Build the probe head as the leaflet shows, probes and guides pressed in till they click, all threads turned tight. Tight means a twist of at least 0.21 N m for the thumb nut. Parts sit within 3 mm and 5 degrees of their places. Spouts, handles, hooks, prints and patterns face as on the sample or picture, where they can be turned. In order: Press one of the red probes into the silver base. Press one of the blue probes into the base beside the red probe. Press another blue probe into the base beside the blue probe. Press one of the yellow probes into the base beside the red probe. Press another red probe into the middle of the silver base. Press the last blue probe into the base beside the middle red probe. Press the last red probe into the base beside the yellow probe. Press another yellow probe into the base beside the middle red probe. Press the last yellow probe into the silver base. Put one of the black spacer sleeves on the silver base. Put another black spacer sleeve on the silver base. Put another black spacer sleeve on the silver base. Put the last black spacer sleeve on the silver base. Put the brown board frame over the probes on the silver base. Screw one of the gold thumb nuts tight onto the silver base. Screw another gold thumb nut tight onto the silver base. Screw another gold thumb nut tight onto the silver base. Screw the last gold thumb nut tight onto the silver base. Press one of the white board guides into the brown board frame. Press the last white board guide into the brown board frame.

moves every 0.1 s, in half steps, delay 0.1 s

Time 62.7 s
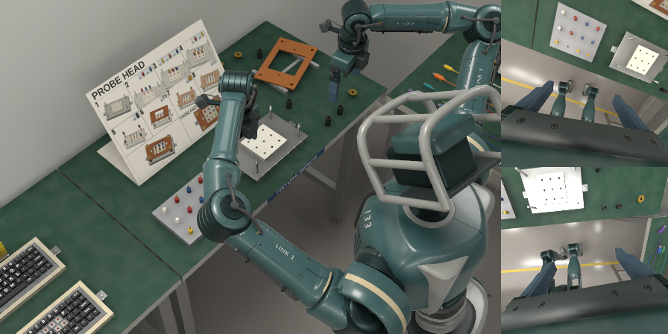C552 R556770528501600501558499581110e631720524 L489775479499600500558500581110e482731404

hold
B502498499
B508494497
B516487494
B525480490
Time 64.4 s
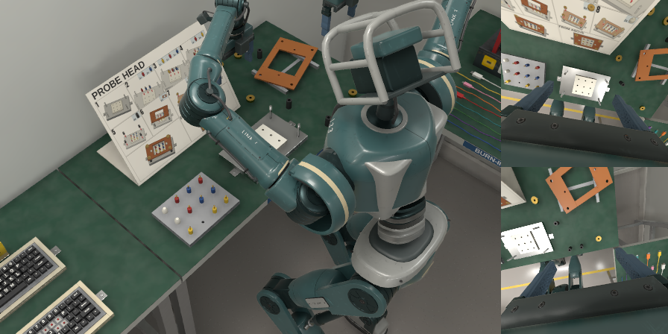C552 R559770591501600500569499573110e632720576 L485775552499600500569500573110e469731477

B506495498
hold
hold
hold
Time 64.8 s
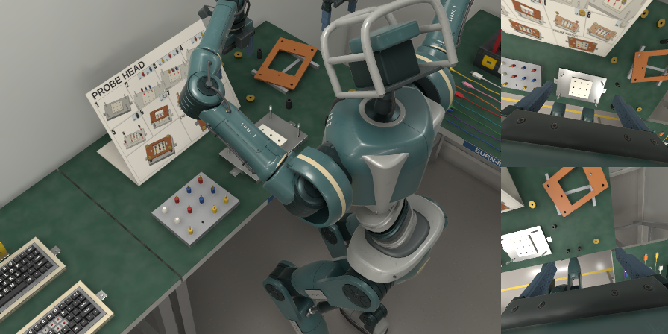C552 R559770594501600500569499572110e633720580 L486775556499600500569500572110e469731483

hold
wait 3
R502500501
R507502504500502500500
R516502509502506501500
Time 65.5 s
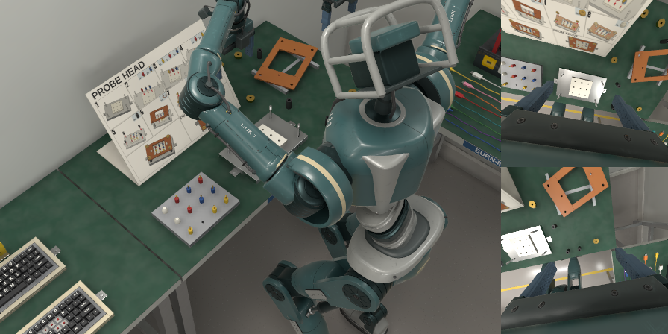C552 R559770594501600500569499572110e633720580 L486775556499600500569500572110e469731483

R525504514502508499500e521504492
R535506517502510499500e527504487
R540508518504512499500e534508485
R546510520504514501500e540514485
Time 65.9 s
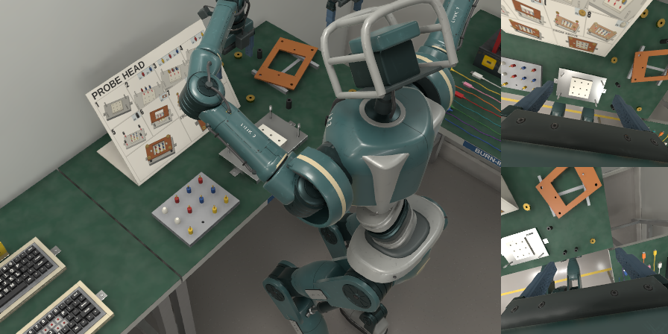C552 R564771597501600502573498568110e637721579 L486775556499600500569500572110e469731483

R552514520502514501500e542518485
R555520519500514500500e544524486
R556526515500514500500e546530485
R555530512500514500500e546536487
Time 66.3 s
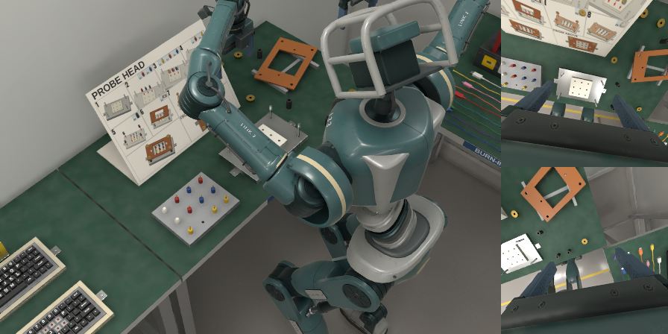C552 R575774601501600503579498561110e646725576 L486775556499600500569500572110e469731483

R552536507498514499500e543542490
R548542502498512501500e541546489
R539546497495508503500
R531550495495504503500e533554495
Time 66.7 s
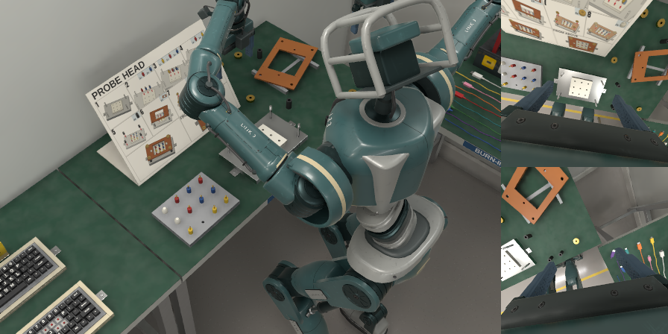C552 R585781602500600502585499553110e655734574 L486775556499600500569500572110e469731483

R522552490496502501500e525556501
R510552486496500501500e517556507
R499552481493496502500e509560513
R492550479496494501500e502554515
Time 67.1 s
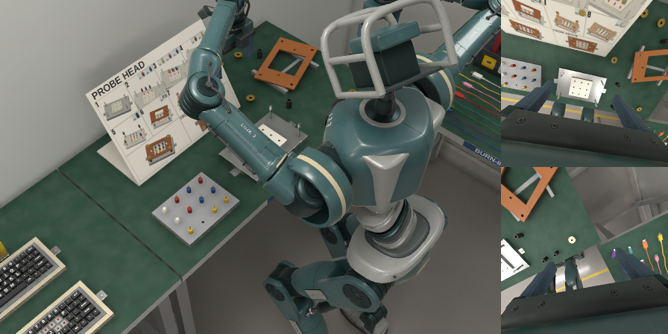C552 R590791600498600499586502551110e660745574 L486775556499600500569500572110e469731483

R485544479498490501500e497550516
R482540478498488499500e494548519
R478536477498488499500e489544522
R475532478500486500500e483534522
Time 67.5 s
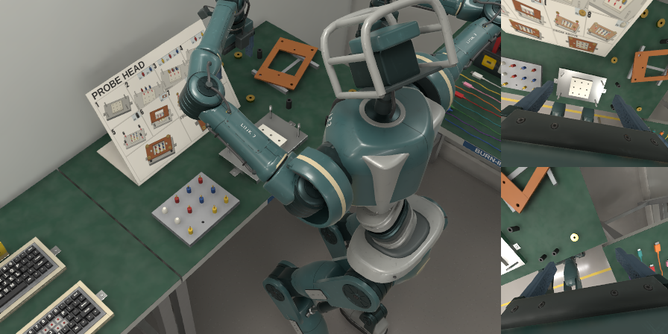C552 R587801596497600496582505557110e660756577 L486775556499600500569500572110e469731483

R475524480502486499500e483526522
R475520480502486499500e479520523
R476518482502486499500e480518519
R479514485502488499500
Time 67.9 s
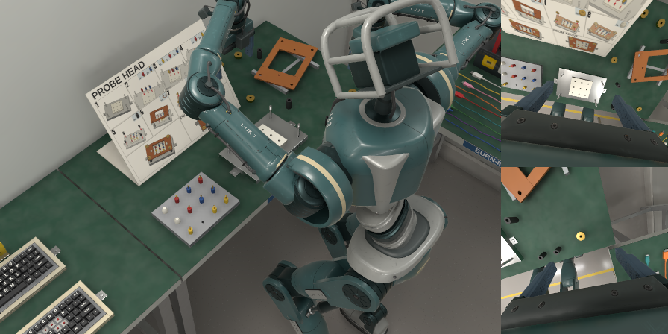C552 R582806591498600496576504565110e656762581 L486775556499600500569500572110e469731483

R485510487504490499500
R486508490504492499500
R490506493502492499500
R493504496502494499500
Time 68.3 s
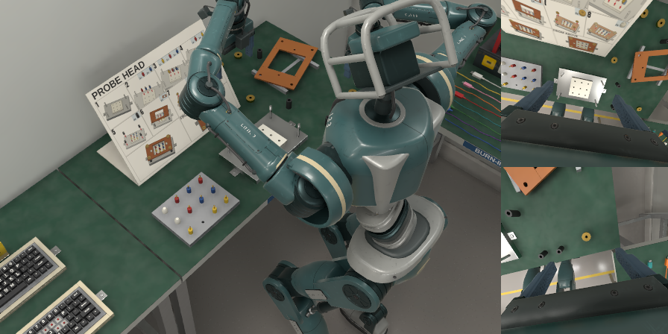C552 R578809588499600499571501571110e653765584 L486775556499600500569500572110e469731483

R497502497e495498503
Re498496501
hold
hold
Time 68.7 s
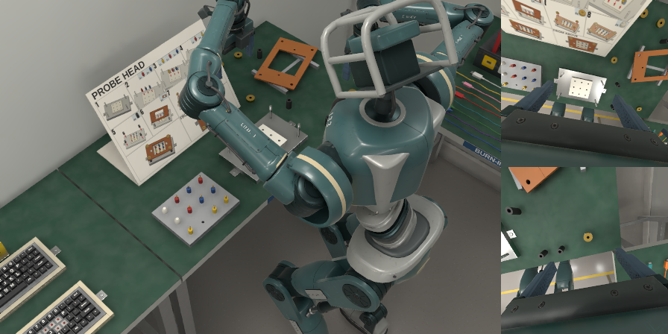C552 R577809588500600500569500572110e652765585 L486775556499600500569500572110e469731483

hold
L493504488
L483510472500500500460
L469522451500500500460
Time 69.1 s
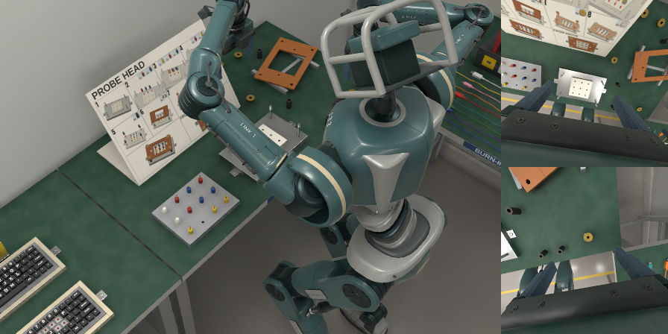C552 R577810588500600500569500572110e652765585 L485775555499600500569500572110e468731482

L461536436500500500460
L455546426500500500460
L453550419498500499460
L451550419498500499460e461524415
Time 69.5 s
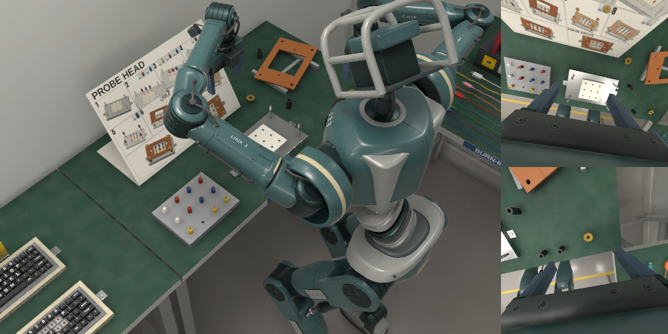C552 R577810588500600500569500572110e652765585 L478782543499600501569500572083e460735469

L451552419498500499460e467524415
L450552418500500500460e472528412
L451552419500500500466
L451550420
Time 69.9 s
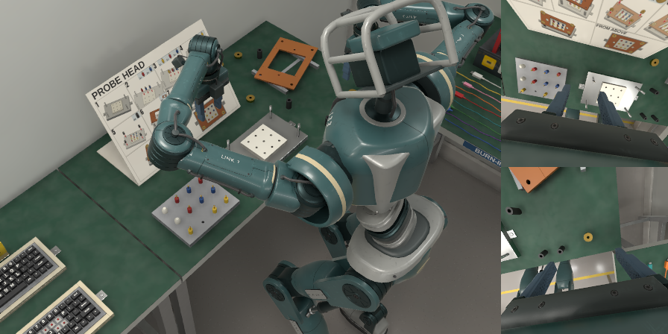C552 R577809588500600500569500572110e652765585 L468793526499600500569500572047e452740452

L451550419
L451552419
L451552419
L453554421498498499500e507530423
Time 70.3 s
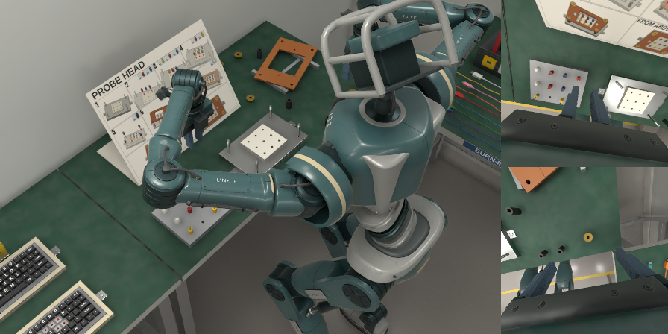C552 R577809588500600500569500572110e652765585 L457803509499600501569500572022e450748433

L452554423e511528422
L458556431e513528437
L465560442
L477552464
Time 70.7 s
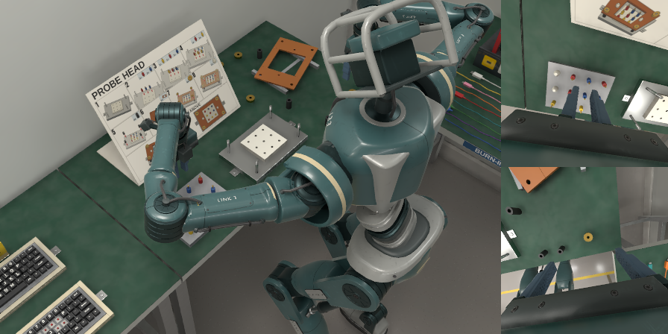C552 R577809588500600500569500572110e652765585 L448815493500600500569500573022e452754418

L489538482
L496520493500500500500
hold
L500500500
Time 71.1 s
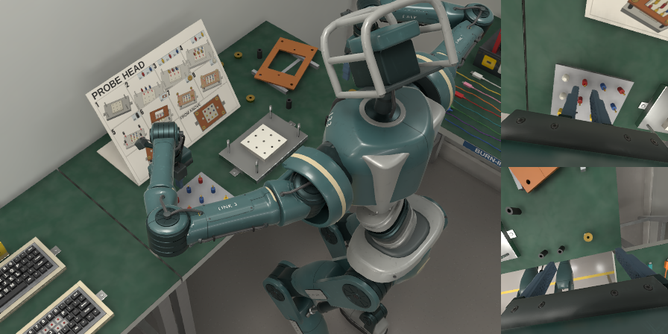C552 R577809588500600500569500572110e652765585 L445823488500600500569500573022e453758413

hold
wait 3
L499510502
L501522502
L501534502
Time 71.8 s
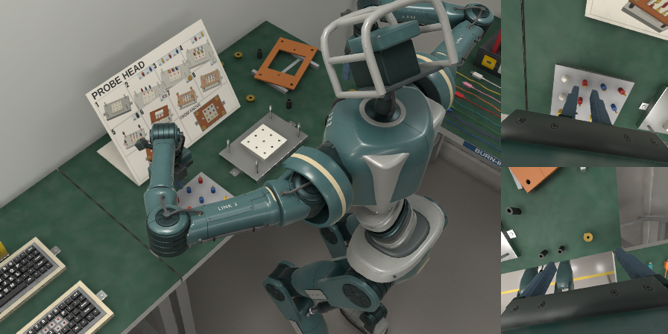C552 R577809588500600500569500572110e652765585 L445825488500600500569500573022e453759414

L500536500
L500532500
L500524500
L500514500
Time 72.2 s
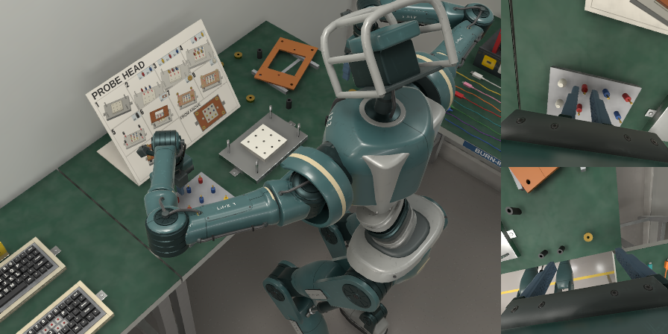C552 R577809588500600500569500572110e652765585 L445831488500600500569500573022e452760415

hold
hold
L500500500500500500478
hold
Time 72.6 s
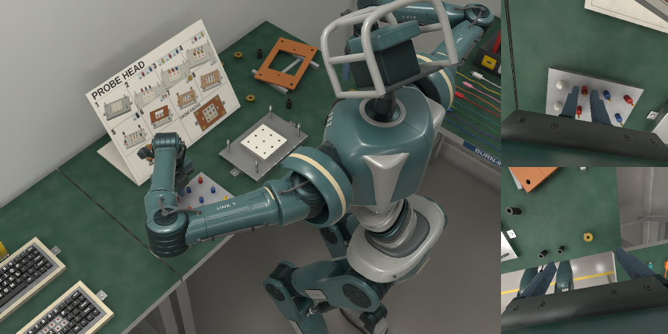C552 R577809588500600500569500572110e652765585 L445832488500600500569500573022e452761415

hold
hold
hold
hold
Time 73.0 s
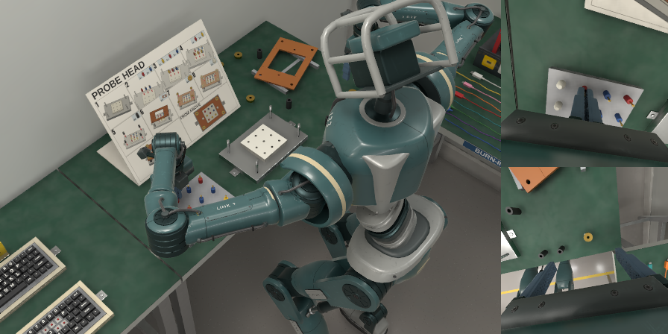C552 R577809588500600500569500572110e652765585 L445832488500600500569500573003e452761415

L500498500
L500486500
L501470502
L507450506
L514436515
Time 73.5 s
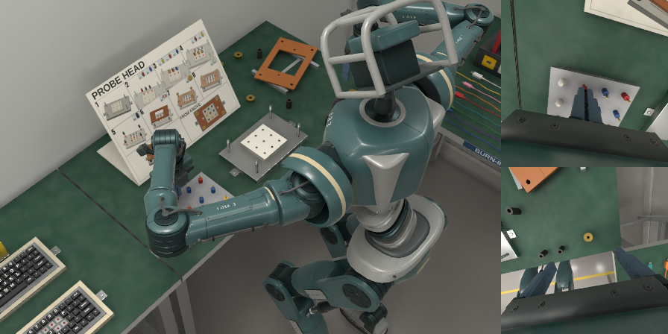C552 R577809588500600500569500572110e652765585 L445828489500600500569500573003e452760414

L535434536e493470529
L556444557e488464553
L571466569
L577484576
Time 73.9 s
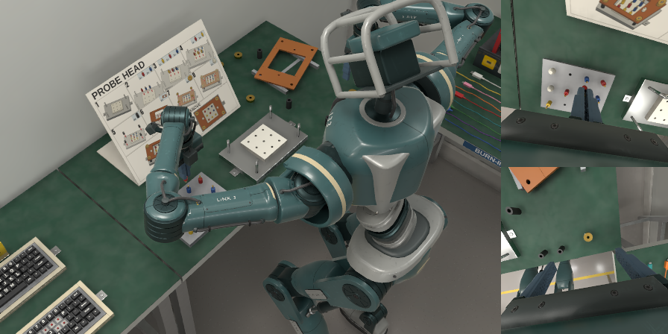C552 R577810588500600500569500572110e652765585 L453816497499600500569500573003e451754420

L579494578
L580496581
L580498581e502482603
L579498578e509482601
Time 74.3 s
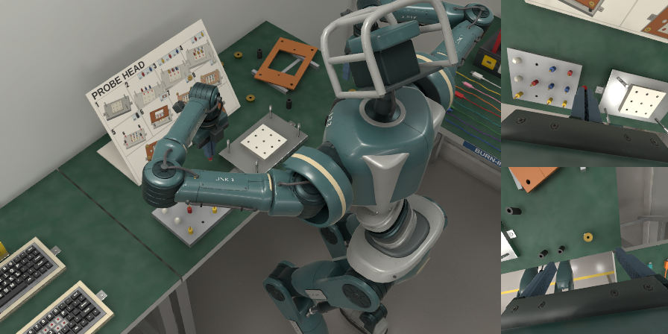C552 R577809588500600500569500572110e652765585 L470814513500600500569500573003e449751439

L581498579e517484603
L577502577
L572510572
L564522563
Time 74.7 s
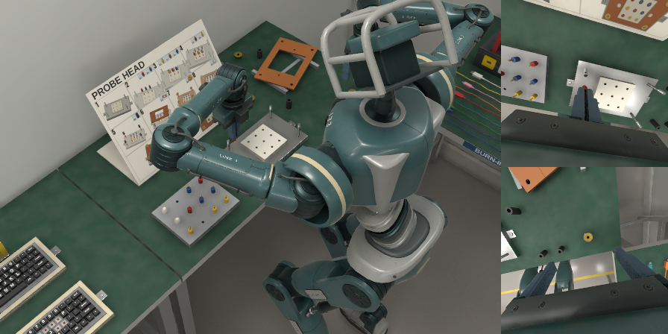C552 R577810588500600500569500572110e652765585 L486814529500600500569500573003e452748460

L544530542
L523532521
L507526506
L501516502
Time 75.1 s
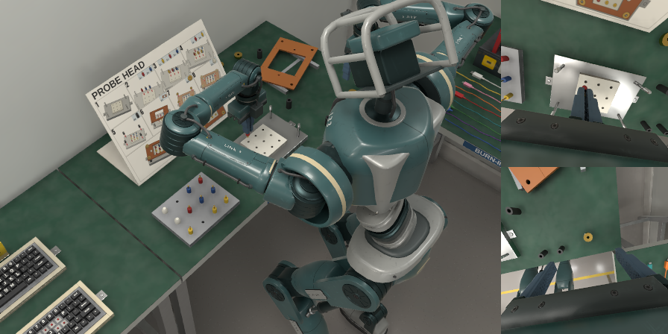C552 R577809588500600500569500572110e652765585 L495820537500600500569500573003e456751473

hold
L500502500
hold
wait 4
L500510500
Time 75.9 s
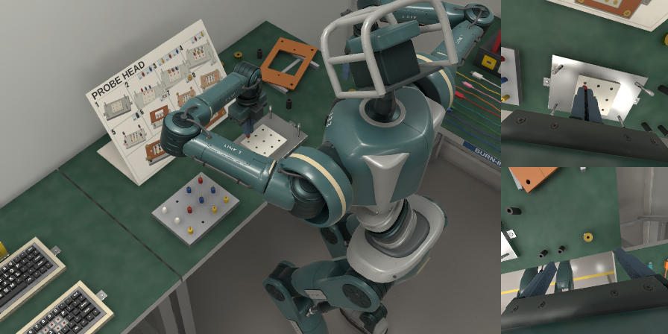C552 R577809588500600500569500572110e652765585 L495822537500600500569500573003e456752474

L501520502
L501522502
L499516502
L498516499
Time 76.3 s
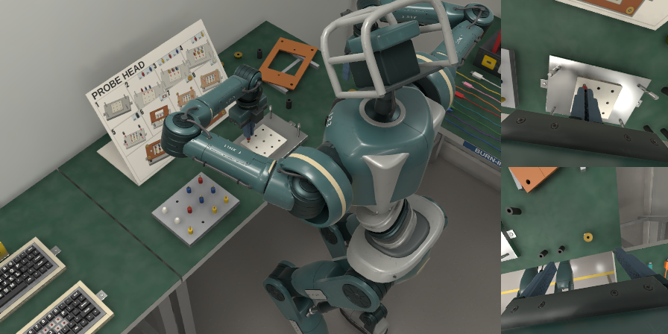C552 R577810588500600500569500572110e652765585 L495825538500600500569500573003e456754475

L500520500
L500522500
L500524500
L499526498
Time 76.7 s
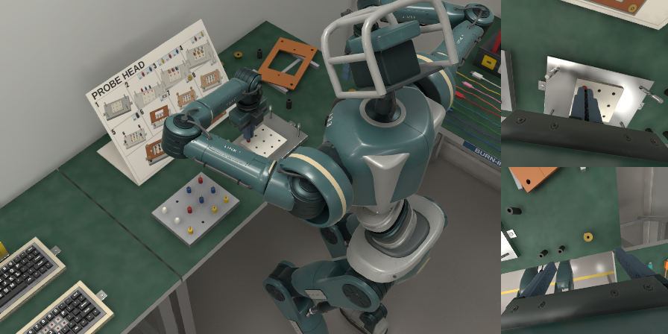C552 R577809588500600500569500572110e652765585 L495827538500600501569500573003e456755475

L499524498
L499526498
hold
L499518498
L499508498
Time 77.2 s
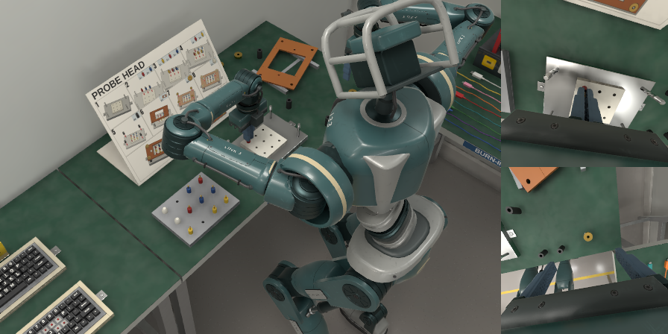C552 R578809587500600500569500572110e652765585 L495828538500600501569499573003e456756475

L501502498
L500496500
hold
hold
